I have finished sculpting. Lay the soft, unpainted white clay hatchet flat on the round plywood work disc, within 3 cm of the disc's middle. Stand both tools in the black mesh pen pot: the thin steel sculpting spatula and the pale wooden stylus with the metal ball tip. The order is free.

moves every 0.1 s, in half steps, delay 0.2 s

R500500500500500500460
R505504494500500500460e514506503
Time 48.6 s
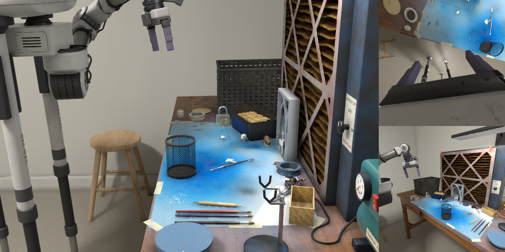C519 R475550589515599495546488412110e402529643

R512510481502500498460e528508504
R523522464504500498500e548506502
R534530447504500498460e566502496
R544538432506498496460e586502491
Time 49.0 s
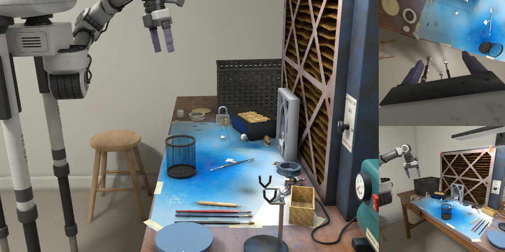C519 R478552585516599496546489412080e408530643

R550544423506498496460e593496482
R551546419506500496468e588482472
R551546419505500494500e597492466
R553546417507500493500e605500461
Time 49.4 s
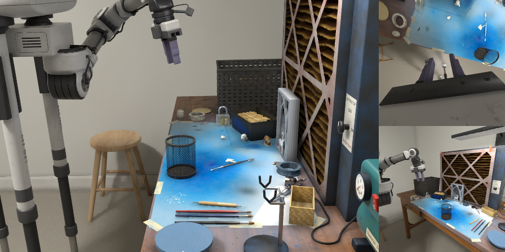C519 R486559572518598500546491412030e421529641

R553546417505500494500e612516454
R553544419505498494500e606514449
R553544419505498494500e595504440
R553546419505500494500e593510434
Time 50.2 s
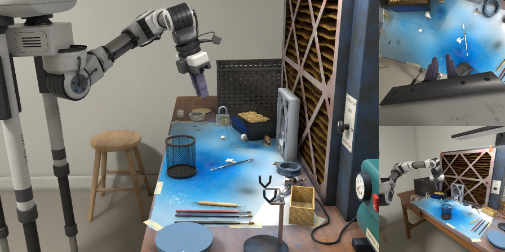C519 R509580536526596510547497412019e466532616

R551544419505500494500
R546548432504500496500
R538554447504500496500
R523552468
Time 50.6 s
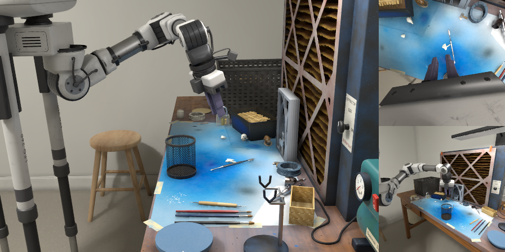C519 R518588521529595514547499412019e476533602

R511544487502500498500
R504528498
hold
hold
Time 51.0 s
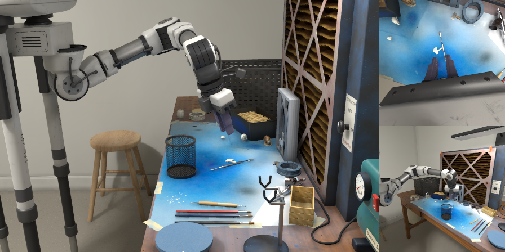C519 R522598516530594517548500412019e481537593

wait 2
R500502502
R500512500
R500526498
R500546496498500502500
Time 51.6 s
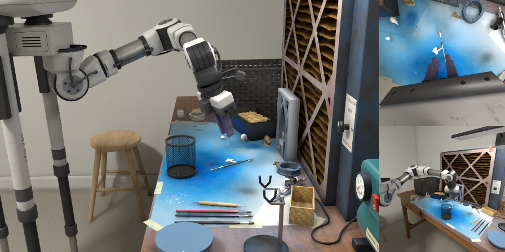C519 R522598516530594516547500412019e482537593

R500560496496500504500
R500568498
R500564498498498502500
R500550498
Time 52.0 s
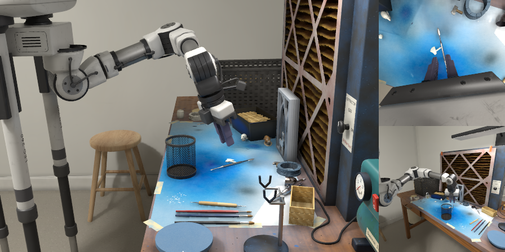C519 R522607515529594516548500412019e483542593

R500534500500500502500
R500516500
R500506500
hold
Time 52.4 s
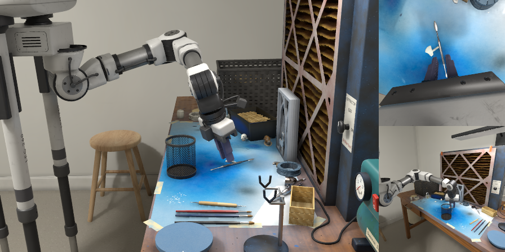C519 R522618515527595515548500412019e485547593

hold
R500502500
R500506498
R500510498
R500512498
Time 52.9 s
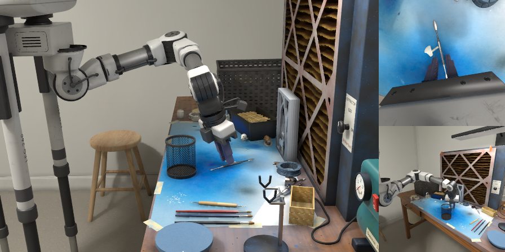C519 R522619515527595515548500412019e485547593

R500512500
R500512500
R500512500
R500512500
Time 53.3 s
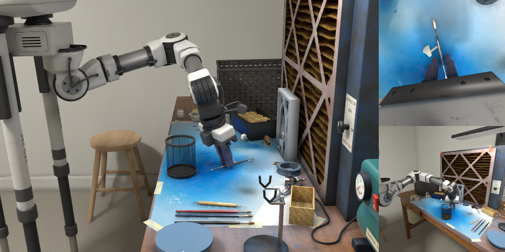C519 R522621515527595515548500412019e486548592

R500500500
hold
hold
hold
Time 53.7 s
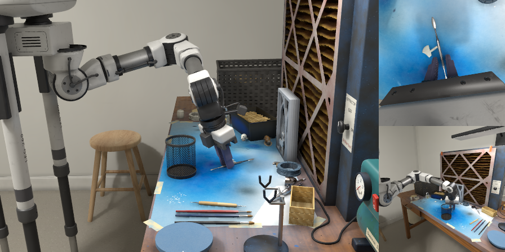C519 R522622515527595515548500412019e486549592

hold
hold
R500500500500500500481
hold
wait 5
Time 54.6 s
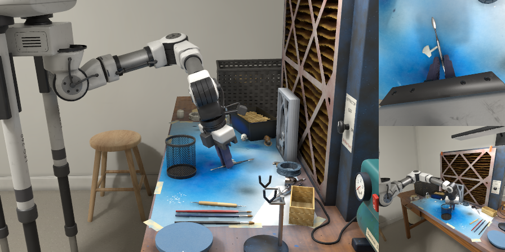C519 R522622515527595515548500412006e486549592

hold
R498484498496500504500
R498464498495502510500
R496434498492504521500
R494414499490506529500
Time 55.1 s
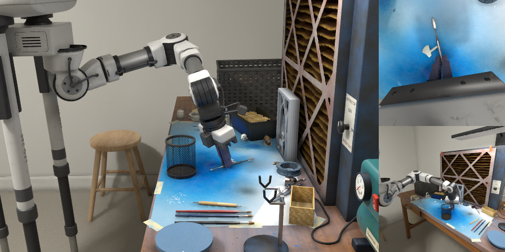C519 R522620514526596514548500412005e485548593

R490400497487508533500
R486396495487510535500
R479400494485510535500
R471410490485508537500
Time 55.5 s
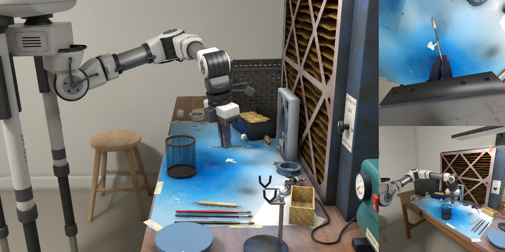C519 R520605514509599507544502410005e484545595

R459422489485508537500
R449430486487510537500
R439442485487510537500
R430452482487508537500e498494498
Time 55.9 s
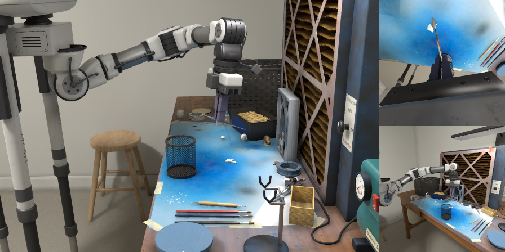C519 R515586512483599497538503407005e484543594

R420464481485508537500e497498506
R412470479485508537500
R408480480485508535500
R410488480487508533500
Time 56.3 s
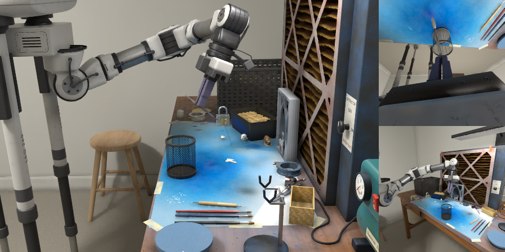C519 R500575509458590489530503405005e484542593

R426494482490506525500
R449498488494504519500
R473500494
hold
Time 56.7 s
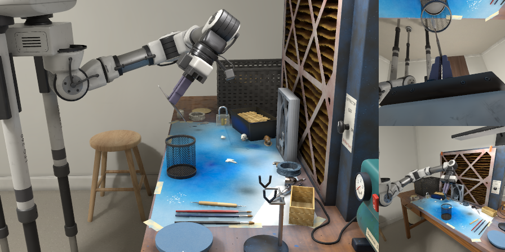C519 R482572505438577484525500403005e485549595

hold
hold
R504518500
R508536499
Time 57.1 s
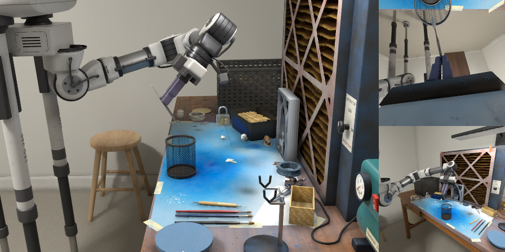C519 R480572504436575484524500403005e485549595

R512560501
R516576501
R516586501
R516584503
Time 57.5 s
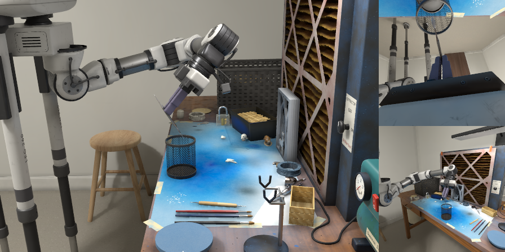C519 R481580504435575484524500403005e485553595

R514570503
R512554501
R508540501
R506530501500500500510
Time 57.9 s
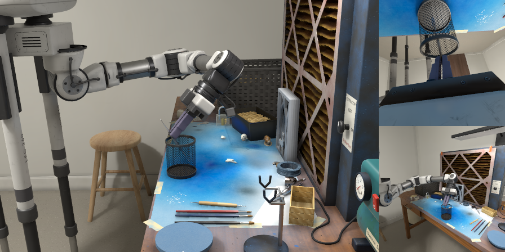C519 R484596504435575484524500403005e486561596

R504516502500500500508
hold
hold
hold
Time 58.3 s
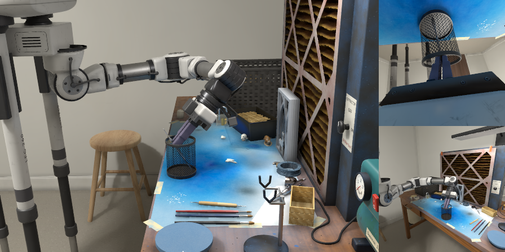C519 R485601505435575484524500403005e486564596

R500500500
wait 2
R508486501500502498500
R516468503499502494500
R528450500501504486500
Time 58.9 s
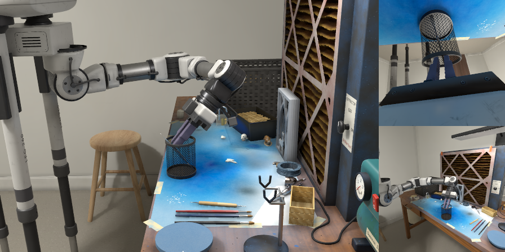C519 R485601505435575484524500403013e486564596

R535446491500508478509
R532468471501510470500
R524496454501512464500e511472459
R517514442501514462500e512478453
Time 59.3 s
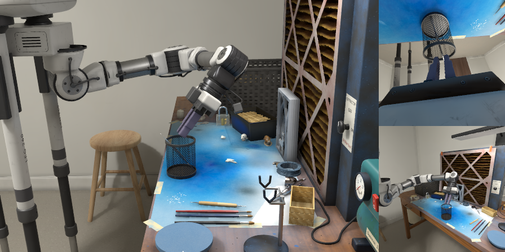C519 R491593504442580486521498402013e487557594

R517518438501514462500
R517518440501512462500
R517520440499512462500
R517518438499512460500
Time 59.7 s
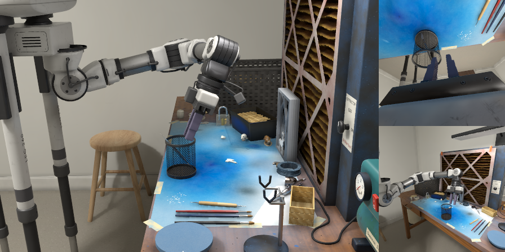C519 R495594494463593491511495401022e489551584

R517518436501512460500
R517516438501512462500
R517516438501514462500
R517518438499514462500
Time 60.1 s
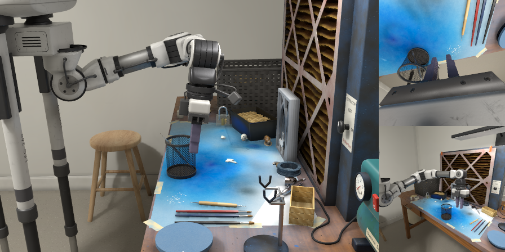C519 R498598481489599493500493400022e490546574

R515518439499512460500
R515526444499512462500
R514538449501512462500
R513556461501512464500
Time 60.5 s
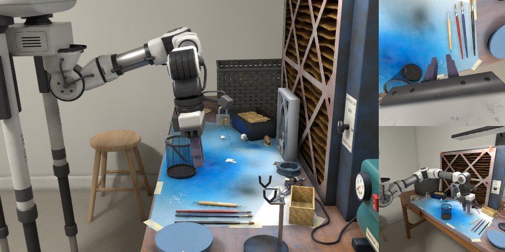C519 R502601468516599493489495401022e489541563

R510566473499510468500
R507560487498508478500
R504544496499506486500
R502522500
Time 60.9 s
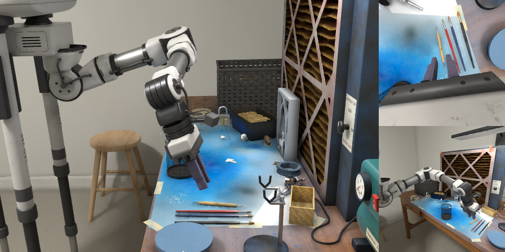C519 R504612460539591491480499402022e489541554

hold
hold
hold
R500502502500498500500
R500506504500496500500
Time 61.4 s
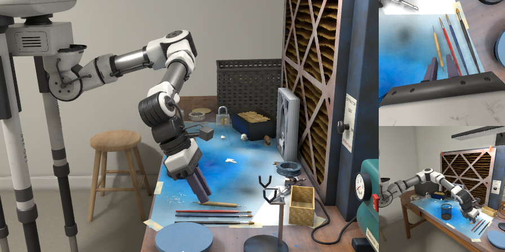C519 R505618459545589490478500403022e489543553

R501510508500494500500
R501512506
R500512504
R500512500
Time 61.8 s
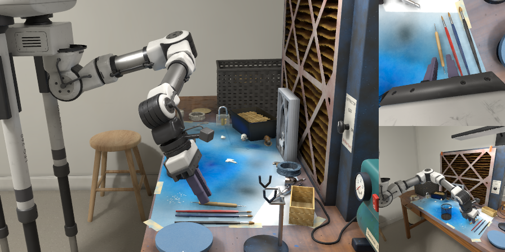C519 R505619461545589491481500402022e490544553

R500510500
R500510500
R500512500
R500500500
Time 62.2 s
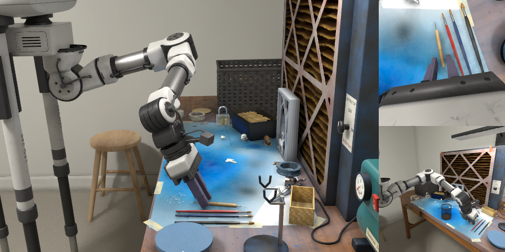C519 R505621461545589491481500402022e490545553

hold
hold
hold
hold
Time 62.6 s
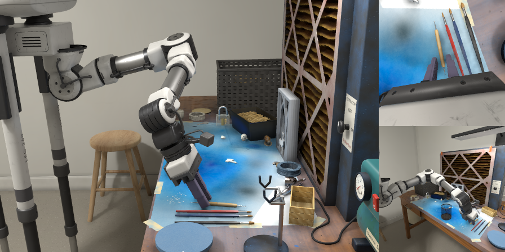C519 R505621461545589491481500402022e490545552

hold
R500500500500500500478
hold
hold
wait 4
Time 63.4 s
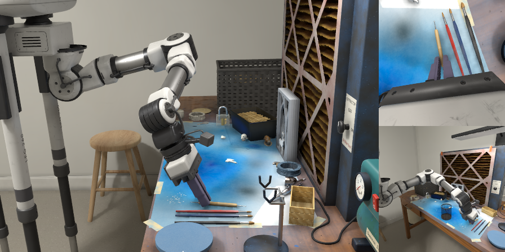C519 R505621461545589491481500402008e490545553

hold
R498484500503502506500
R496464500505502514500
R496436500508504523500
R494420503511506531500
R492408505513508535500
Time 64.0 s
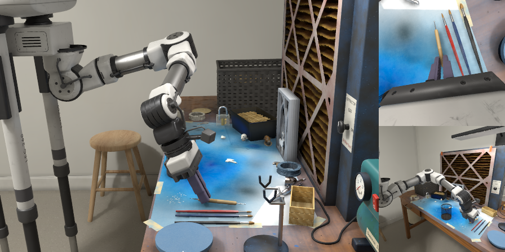C519 R505618461541591492480501402008e490544553

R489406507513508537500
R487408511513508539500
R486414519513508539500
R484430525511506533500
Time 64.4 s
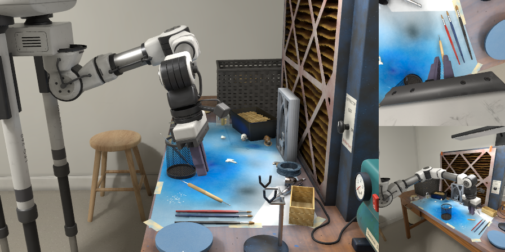C519 R503600462518598499474503403005e488539553

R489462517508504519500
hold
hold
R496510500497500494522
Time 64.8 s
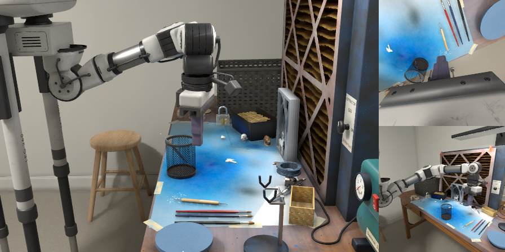C519 R500586466496600505469504405000e487537551

R492522501495498486500
R490540499492496479500
R488554499490496473500
R484560499489496471500
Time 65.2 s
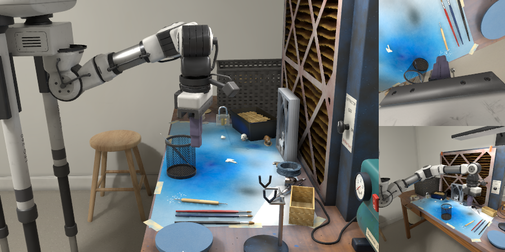C519 R499588466500600504469504405006e487537552

R482562502487496469500e506514522
R482560500487494467500e511532515
R484562499487494469500e511532507
R488564499490496473500
